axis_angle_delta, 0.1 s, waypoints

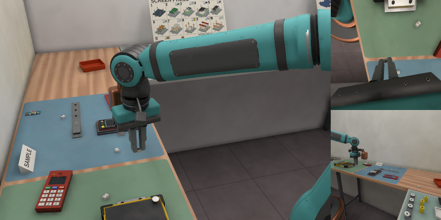R 458 -90 891, -1 0 -100, 81 59 0, 12. Camera 267 543 1372, 16 -86 -49, -98 -18 0

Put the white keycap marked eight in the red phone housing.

position: 1.5 -2.8 0.0; rotation: 0.00 0.01 1.00 12.0; gripper: 0.9
